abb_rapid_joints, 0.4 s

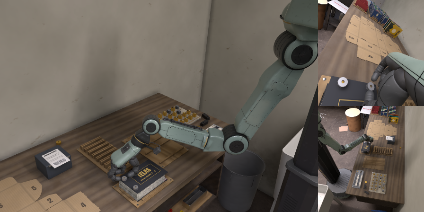R joints -52 15 89 16 -71 -26, 383 508 53, 1 0 -100, 21 98 0, 15, tips 22 32 128, 23 81 131, 8 53 89, -13 49 79. Torso joints 756. Base. Camera -426 928 899, 71 -52 -48, -57 -82 3
MoveAbsJ [-52.5,15.4,89.4,15.5,-71.0,-25.9], vmax, fine, tool0;
g_MoveTo 15.1;
Set_thumb [21.8,32.3,128.1];
Set_index [22.9,80.5,130.7];
Set_middle [8.0,52.5,89.3];
Set_ring [-13.2,48.7,79.4];
Set_torso [756.4];
Set_base [0.0,0.0,0.0];

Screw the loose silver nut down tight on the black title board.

MoveAbsJ [-47.8,24.0,76.4,32.7,-82.7,-61.7], vmax, fine, tool0;
g_MoveTo 14.6;
Set_thumb [21.9,32.4,128.1];
Set_index [22.9,80.7,130.6];
Set_middle [8.1,52.4,88.6];
Set_ring [-13.2,48.7,79.5];
